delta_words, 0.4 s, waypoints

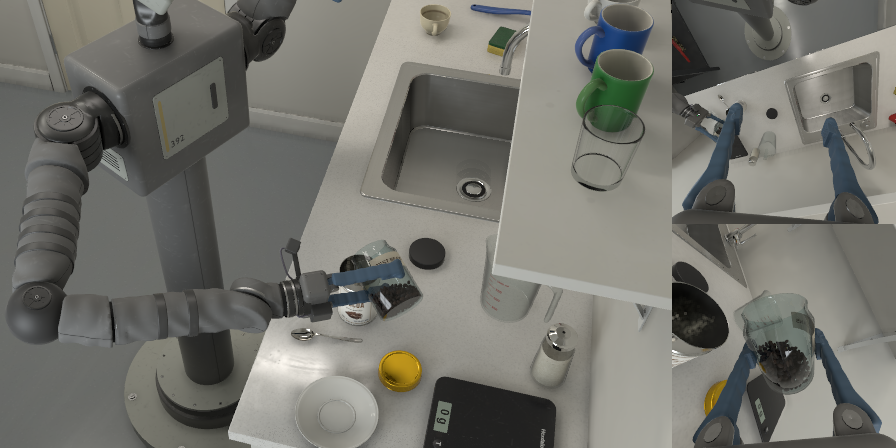R 112 1090 872, 96 6 27, 13 -96 -24, 84. L 54 738 1283, 0 100 0, 65 0 76, 124. Camera 1276, 1 73 68, 100 -2 0

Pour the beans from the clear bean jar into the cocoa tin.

R down 12 tipnear 5 tipright 2 close 10 L right 0
